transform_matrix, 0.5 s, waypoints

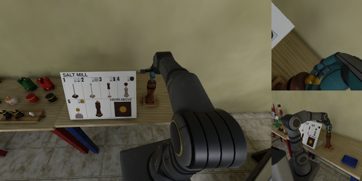R 459 -65 1019, -2 0 -100, 97 -26 -1, 18, tips 13 25 104, 20 56 105, 6 56 105. Base. Camera 16 140 1446, 65 -16 -74, -23 -97 0
matrix: 0.257 0.966 -0.016 0.459 0.966 -0.258 -0.003 -0.065 -0.007 -0.015 -1.000 1.019; gripper: 0.018; thumb: 0.013 0.025 0.104; index: 0.020 0.056 0.105; middle: 0.006 0.056 0.105
base: 0.000 0.000 0.000

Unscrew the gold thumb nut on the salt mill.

matrix: -0.815 0.579 0.003 0.462 0.579 0.815 -0.005 -0.066 -0.005 -0.003 -1.000 1.020; gripper: 0.003; thumb: 0.013 0.038 0.100; index: 0.019 0.050 0.104; middle: 0.005 0.051 0.103
